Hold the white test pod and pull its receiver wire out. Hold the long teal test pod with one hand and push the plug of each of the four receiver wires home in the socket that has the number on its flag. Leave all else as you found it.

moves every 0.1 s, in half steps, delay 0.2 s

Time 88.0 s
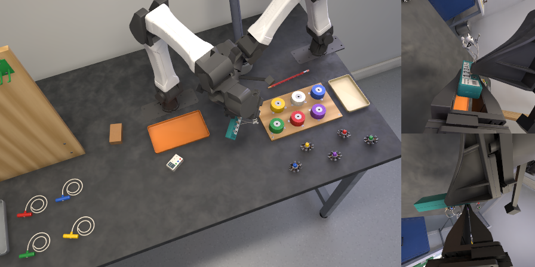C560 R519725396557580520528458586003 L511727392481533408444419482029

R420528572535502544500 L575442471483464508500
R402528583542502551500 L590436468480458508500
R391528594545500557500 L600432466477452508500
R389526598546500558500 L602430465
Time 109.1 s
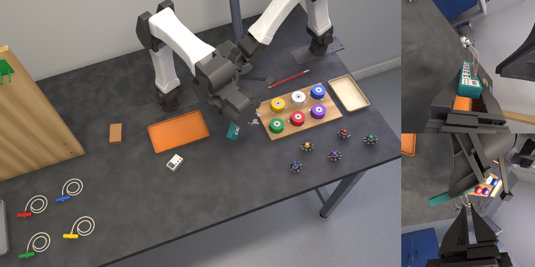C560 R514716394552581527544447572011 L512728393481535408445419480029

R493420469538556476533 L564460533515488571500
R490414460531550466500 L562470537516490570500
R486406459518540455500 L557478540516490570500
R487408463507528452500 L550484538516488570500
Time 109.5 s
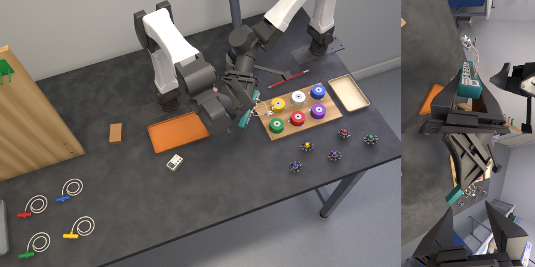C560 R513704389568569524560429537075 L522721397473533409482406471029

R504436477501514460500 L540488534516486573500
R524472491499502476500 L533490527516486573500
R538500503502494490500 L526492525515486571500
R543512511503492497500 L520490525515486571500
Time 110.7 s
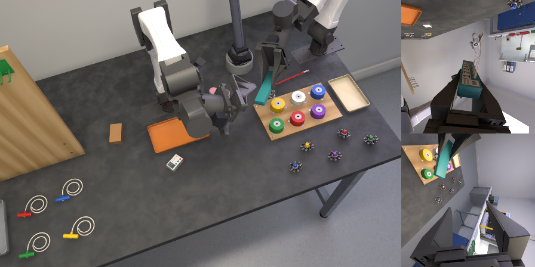C560 R519690384589542518539410521075 L534716412462515409589478459029

L483456494507486575500
L479454487507486575500
L479452478506484577500
L477454478506486577500
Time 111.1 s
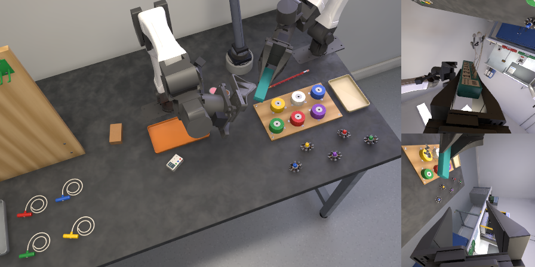C560 R519690384589542518539410521075 L532712412465507407592523467029

L480448475503486577500
L482442475502488578500
L482440475500488579500
L482442475500490579500
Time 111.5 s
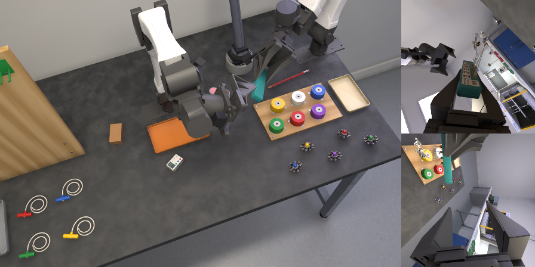C560 R519690384589542518539410521075 L528706408473498404574564478029

L484448471498488576500
L480452470498488576500
L483458467496488578500
L484460468495488579500
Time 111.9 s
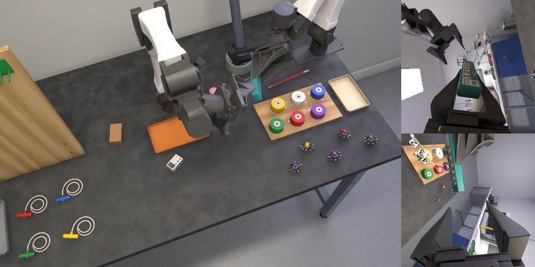C560 R519690384589542518539410521075 L525699404483490402538591484029

L490466471493490578500
L494472476492492576500
L501478480491492569500
L500484486492494559500
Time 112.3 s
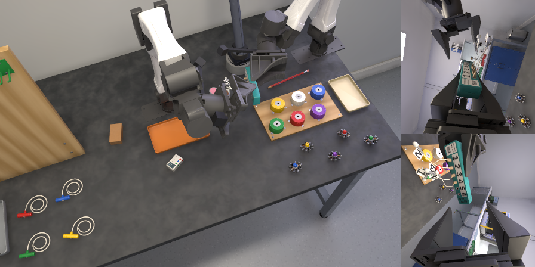C560 R519690384589542518539410521075 L522694398497484401494599485029

L502488493493496539500
hold
hold
hold
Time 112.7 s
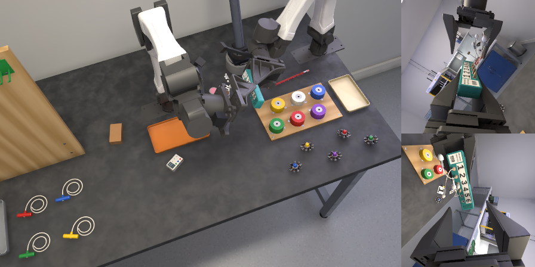C560 R519690384589542518539410521075 L522693394508482402461590481029

L499486501
hold
hold
hold
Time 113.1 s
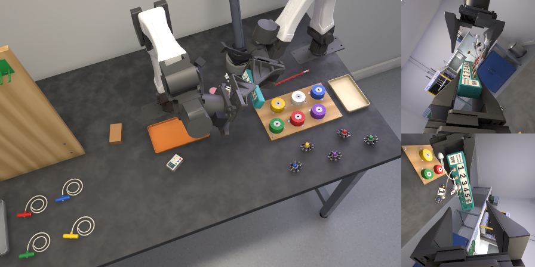C560 R519690384589542518539410521075 L522693394509482402460589480029

hold
hold
hold
R517510501500502500500
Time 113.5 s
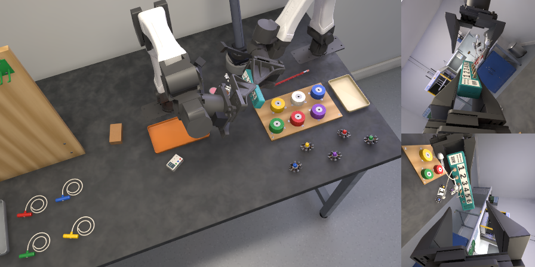C560 R519690384589542518539410521075 L522693394508482402460589480029

R531518504497502500500
R537522507497502500500
R531516507497502500460
R520508506499502499460
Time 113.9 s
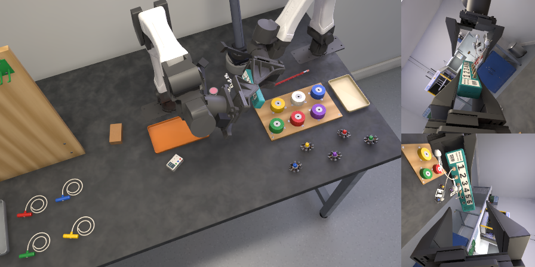C560 R521692384589542518539410521075 L522693394508482402460589480029

R510504505499502499460
R503502503500500500460
R500502500500500500465
hold
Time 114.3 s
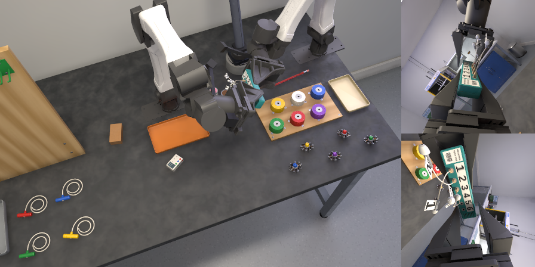C560 R526694385589542516538410521035 L522693394508482402460589480029

hold
hold
L499490501498500504523
hold
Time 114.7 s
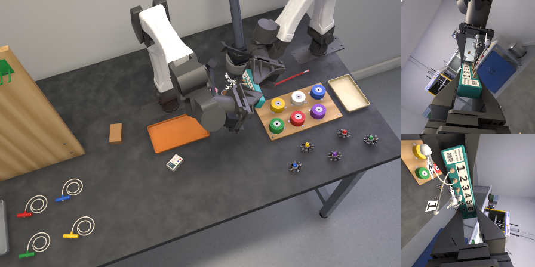C560 R525694385589542516538410521029 L522693394509482402459589480029

hold
hold
L507500507
L521510516499502501500
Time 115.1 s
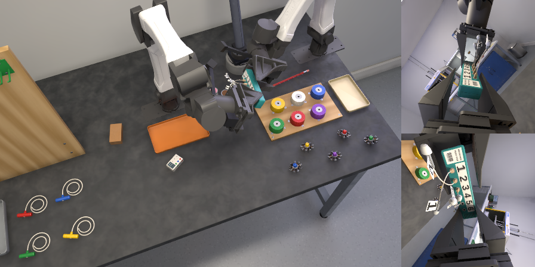C560 R525694385589542516538410521029 L522692394509482402459589480052

L538526535501504499500
L549536555503508494500
R490514498490498504500 L558536574504508493500
R471540489473494509500 L559530592504508493500
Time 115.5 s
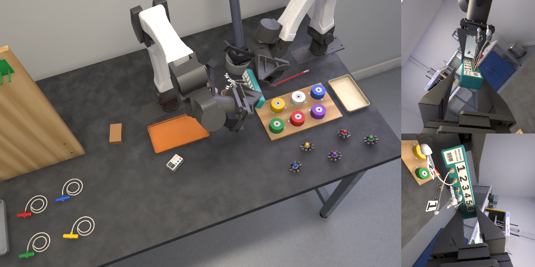C560 R525694385589542516538410521029 L525695397508482402459589480052

R450566484456488517500 L551518598501504499500
R431582482445484524500 L540502586498496507500
R420588485441476528500 L525494559498492510500
R413590489441470531500 L513494532
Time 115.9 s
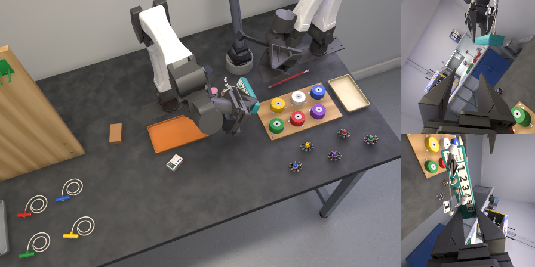C560 R521701383586549512542417536029 L536700412503484401462591484052

R412586494445462532500 L508496512
R412584500451456535500
R419578504459450535500
R423572506465446536500
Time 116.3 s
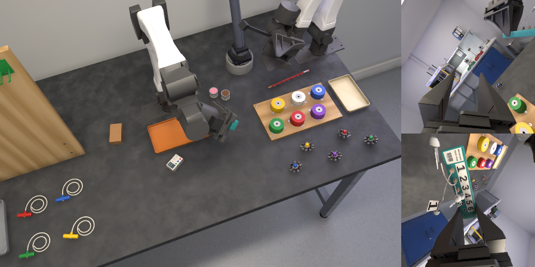C560 R505718380573569504546447571029 L539700420507484402459589482052

R433566508471442536500
R443558507473440536500
R460554507478438537500
R477552508482436539500
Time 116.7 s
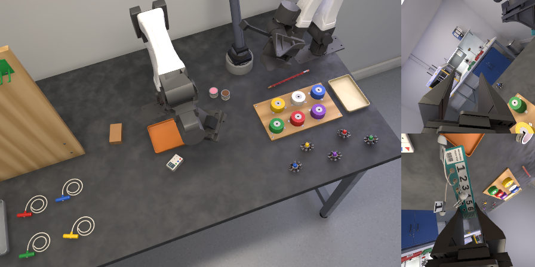C560 R491732381552585508526475593029 L539699420507484402459589482052

R497552508485436539500
R518550508485438539500
R545552510482444536500
R569556515478452532500
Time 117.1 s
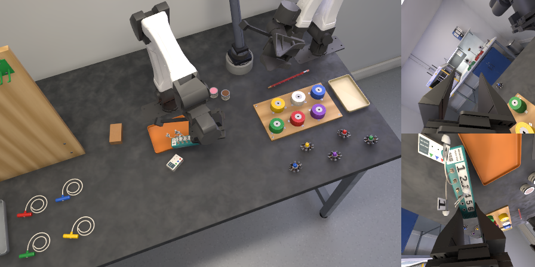C560 R486742382526596512490490599029 L539699420507484402459589482052

R569560518481464523500
R545564516487480515500
R521560511494490508500
R504548507497496506500
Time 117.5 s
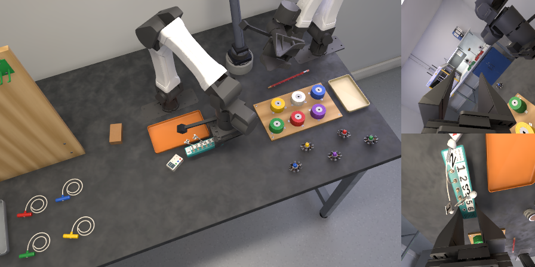C560 R497752384503600504461498592029 L539699420507484402459589482052

R498534504
R497524503
R499516501
hold
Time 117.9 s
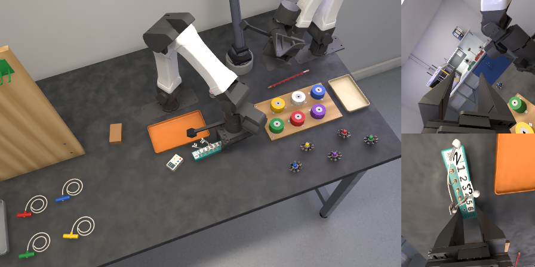C560 R500762385500600501457499590029 L539699420507484402459589482052

R497504500
hold
hold
hold
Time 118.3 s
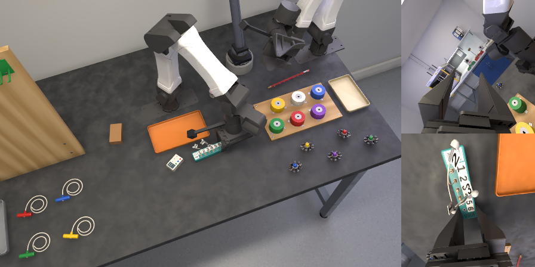C560 R500763386500600502457499590029 L539700420507484402459589482052

hold
R497504500499500501529
hold
hold
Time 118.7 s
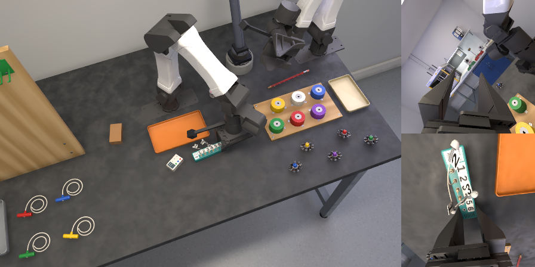C560 R500763386500600502457499590029 L539700420507484402459589482052

hold
R500486497
R504456496
R507420496
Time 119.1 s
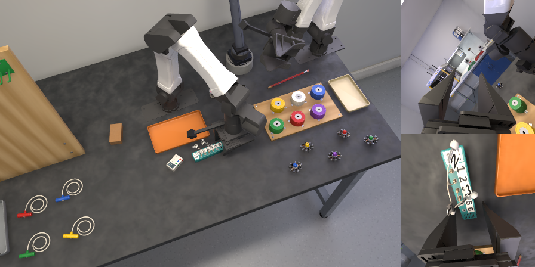C560 R500763386500600502457499590058 L539700420507484402459589482052

R503396494497502497500
R489388491495508494500
R472394485490516493500
R476406489
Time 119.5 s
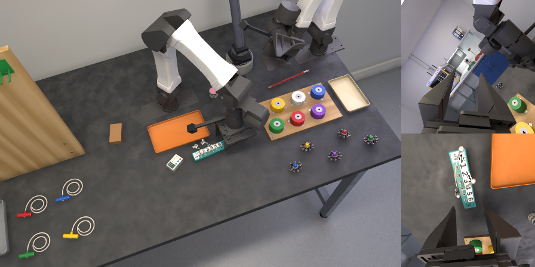C560 R500752385500600502457498590058 L539700420507484402459589482052

R503422506503496503500
R521444516508486506500
hold
R505488506503496503500
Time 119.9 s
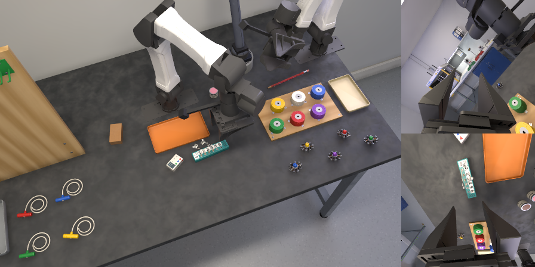C560 R498734384502600499461502592058 L539700420507484402459589482052

hold
R504498502500498500500
hold
R501500501
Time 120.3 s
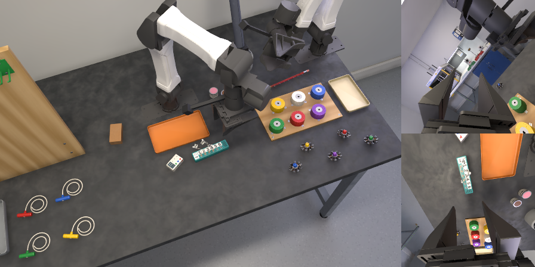C560 R500731386500600502457498590058 L539700420507484402459589482052

hold
hold
hold
hold
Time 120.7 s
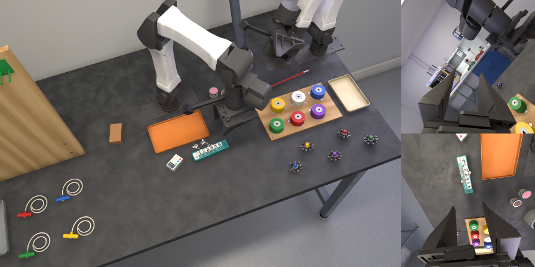C560 R500731386500600501457499590058 L539700420507484402459589482052

hold
hold
hold
hold
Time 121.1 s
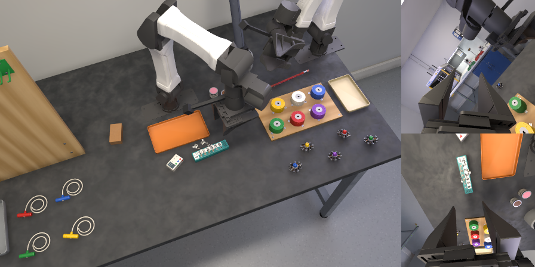C560 R500731386500600501457499590058 L539700420507484402459589482052

done
